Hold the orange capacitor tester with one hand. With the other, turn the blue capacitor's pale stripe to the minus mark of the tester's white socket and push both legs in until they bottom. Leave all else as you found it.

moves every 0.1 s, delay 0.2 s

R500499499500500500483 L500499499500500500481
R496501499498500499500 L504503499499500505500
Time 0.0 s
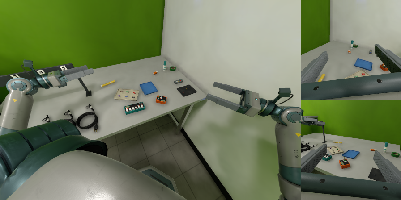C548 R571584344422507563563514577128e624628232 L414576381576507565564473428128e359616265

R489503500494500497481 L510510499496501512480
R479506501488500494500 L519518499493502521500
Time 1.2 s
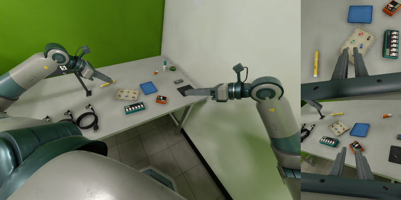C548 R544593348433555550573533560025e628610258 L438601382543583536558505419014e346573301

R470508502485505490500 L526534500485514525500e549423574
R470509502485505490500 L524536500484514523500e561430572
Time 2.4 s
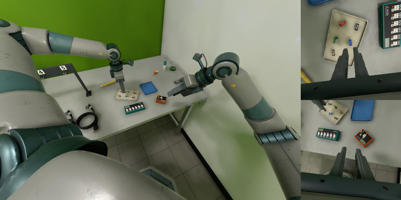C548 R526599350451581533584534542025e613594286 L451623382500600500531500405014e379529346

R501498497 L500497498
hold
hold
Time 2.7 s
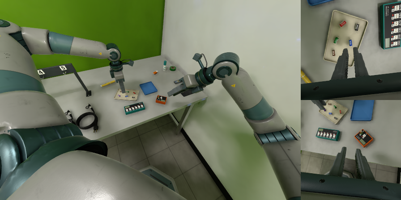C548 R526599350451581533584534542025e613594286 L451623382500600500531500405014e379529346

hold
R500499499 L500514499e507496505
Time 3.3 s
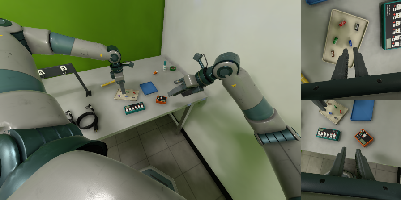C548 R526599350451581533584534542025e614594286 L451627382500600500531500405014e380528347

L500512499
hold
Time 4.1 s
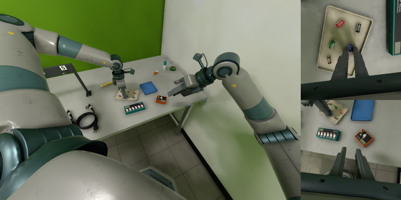C548 R526599350451581533584534542025e613593286 L451637382500600500530500405009e384527350

hold
hold
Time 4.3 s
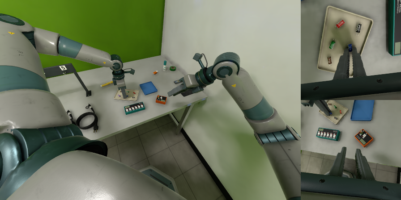C548 R526599350451581533584534542025e613593286 L451637382500600500530500405009e384527350

R498500500 L504486497501507497500
R496502501499501500500 L510473495502514493500
R493503501 L525463492504523489500
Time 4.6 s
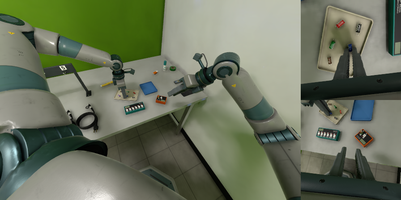C548 R526599350451581533584534542025e613594286 L451637382500600500530500405009e384527350

R491504501 L538461488505528486500
R490504501 L551465485507531485500
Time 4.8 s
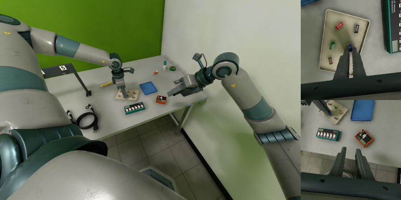C548 R526599351451581533584534541025e613594286 L452633382504600501523500403009e381527348

R491505502 L557470483508532485500
R491504502 L560476483510532485500e509499507
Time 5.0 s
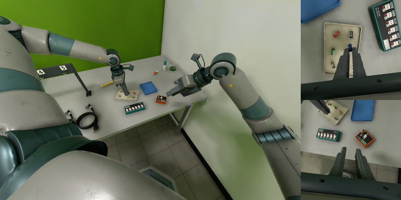C548 R524600351451581532585534541025e612594287 L459626380512599502507501400009e379526346

R490504502 L561479482512532485500e511500509
R490504502 L561480481513531484500e513500510
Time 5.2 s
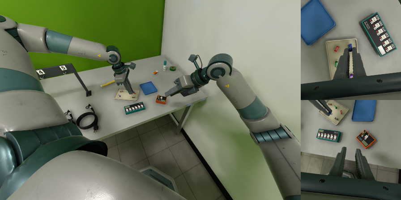C548 R522601352451581532585534541025e611594288 L468621377521598504487506401009e380525346

R489504501 L562480481515531484500e518492511
R490504501 L562480482516530485500e522485512
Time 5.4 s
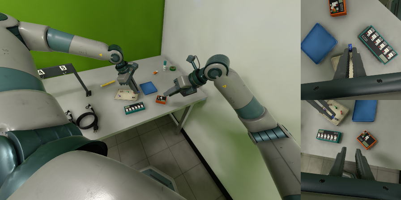C548 R521602352451581532585534541025e609595288 L479617374530595505469515406009e381525347

R491504501 L560480482517529486500
R493503501 L550481485515523488500
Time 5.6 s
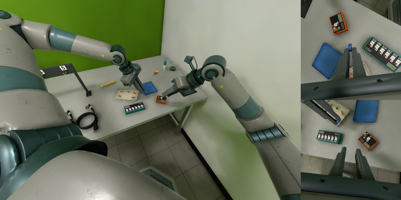C548 R519603353451581532585534541025e608595289 L490614371540591506454526415009e384524349

R494502501 L537485488512517491500
L520490493507510494500
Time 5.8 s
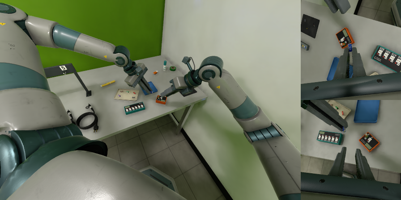C548 R517604353451581532585534541025e607596290 L500610368549587507442539428009e389520351

L509495496
hold
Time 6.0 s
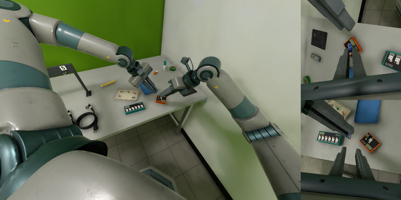C548 R516604354451581532585535541025e605596290 L507607366555583508437548439009e392519352

hold
hold
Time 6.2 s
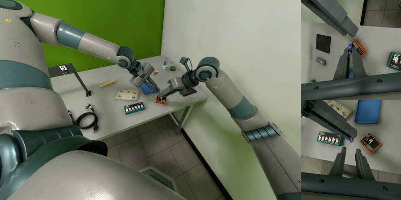C548 R515605354451581532585534541025e605596290 L510606365558581508436551443009e392519353

hold
hold
L500500498
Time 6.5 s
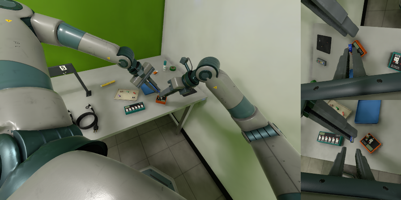C548 R515605354451581532585534541025e605596290 L510606365558581508436551443009e392519353

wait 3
R496501504499501503500
R492502510498501505500
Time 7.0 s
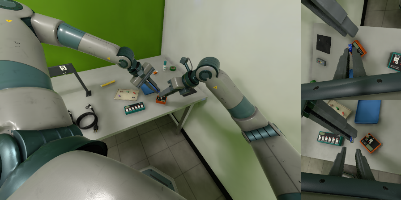C548 R515605354451581532585534541025e605596290 L510607365558581508436551442009e392519353

R490503512498502506500 L501499499
R491503512499502505500
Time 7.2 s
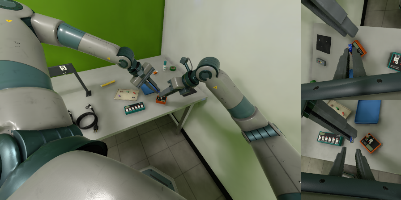C548 R515605354451581532584535540025e605596290 L510607365558581508436551442009e392519353

R494502507499501503500
R497500504
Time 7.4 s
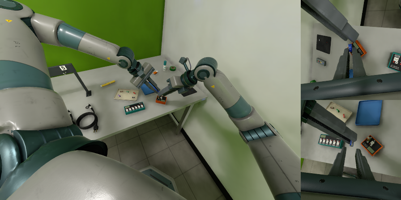C548 R513605357448579531583539539025e603598291 L510607365558581508436551442009e392519353

R499499501
hold
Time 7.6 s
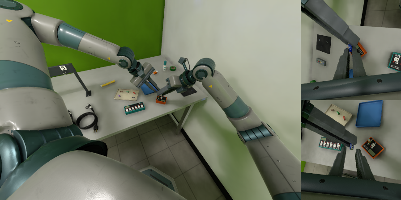C548 R512606359447578531583541538025e602599291 L510607365558581508436551442009e393519353

hold
R500499499501500500475
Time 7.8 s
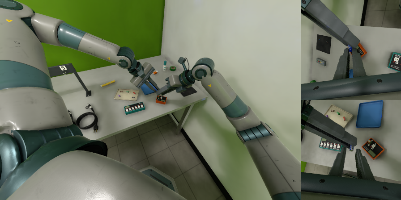C548 R512606359446578531583542538025e602599291 L510607365558581508436551442009e393519353

hold
hold
hold
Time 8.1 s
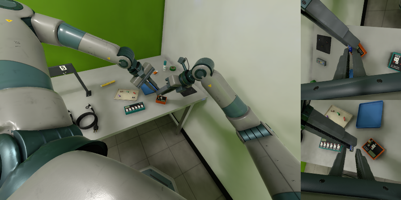C548 R511606359446578531583541538025e602599291 L510607365558581508436551442009e393519353

hold
hold
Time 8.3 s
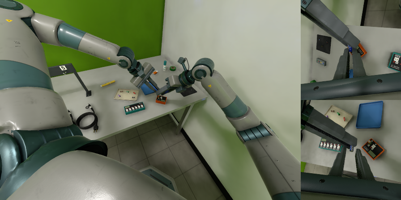C548 R511606360446578532583541538011e602599291 L510607365558581507436551442009e393519353

hold
hold
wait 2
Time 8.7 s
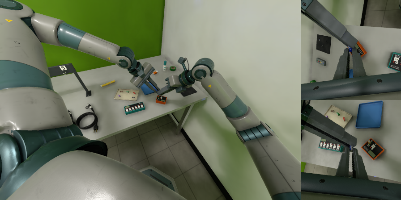C548 R511606360447578532583541538008e602599291 L510607365558581508436551442009e393519353

R500498498
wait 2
L501499499500500500517
hold
R500499498
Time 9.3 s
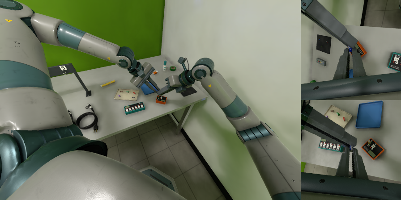C548 R511606359447578532583541538008e602599291 L510606365558581507436551442009e392519353

hold
R502499497 L497498500
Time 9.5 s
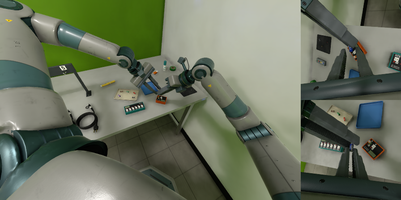C548 R511606359446578532583541538008e602599291 L510606365558581507436551442026e393519353

R504497494 L491494503
R505497492497503502500 L487493506498498500504
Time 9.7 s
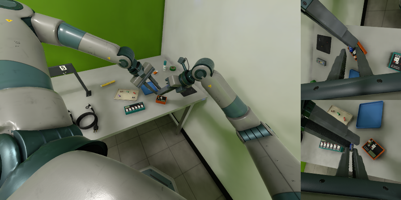C548 R511606359446578532583541538008e602599291 L510606365558581507436551442026e393519353

R506497493492508504500 L487495508494495500500
R505499498486514507500 L490501509490492500540
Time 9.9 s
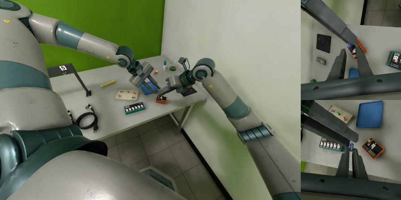C548 R512606358446578532583541538008e602599291 L508606366558581507436551442026e391520352

R505502505481519510500e491508501 L494508509487491500540
R505504509478523511500e488510502 L498513508487491500512e508502506
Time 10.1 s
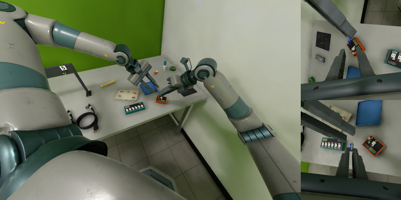C548 R513605358446578530583546531008e603599290 L506605368558582506438548438044e389520351

R503505511476524511500 L501515507487491500500e513499508
R503504511476525510500 L503515505487491501500e516497510
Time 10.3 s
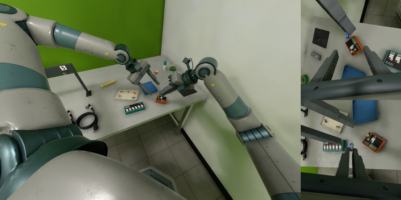C548 R514606359444578528583554515008e602600290 L505607370557582502442543431070e388522351

R502504511476525510500 L504515504487491501500e519497511
R502504511476525510500 L504516503487490501500e516499510
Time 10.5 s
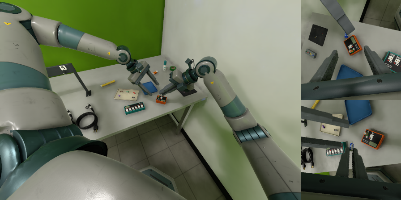C548 R514607361442578524579561494008e600602291 L505609371557582499446537424072e390521352

R501505511475525509500 L504515504488490501500
R501504511475525508500 L504515504488490502500
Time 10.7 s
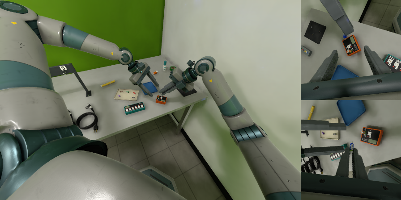C548 R515608363441578522573563473008e597602292 L506613372556582495450529419072e393521353

R501504511475525507500 L504515503488491502500e517505511
R501505511474525507500 L504515504487491502500e518504511
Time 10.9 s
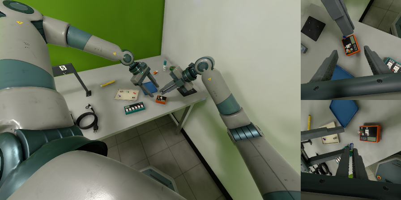C548 R515609365439577519563561452008e595603292 L506615373556582492455523414072e395521355

R501505510474524507500 L504516504487491502500e518505511
R501505510474524506500 L503514504489492502500e516506510
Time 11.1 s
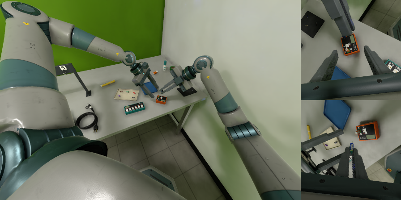C548 R515610367438577516552555434008e593603294 L507618374555582489460515410072e398522357

R501505510474524505500 L502511503491493502500e513504508
R501506510473524505500 L501506502495495501500e510502505
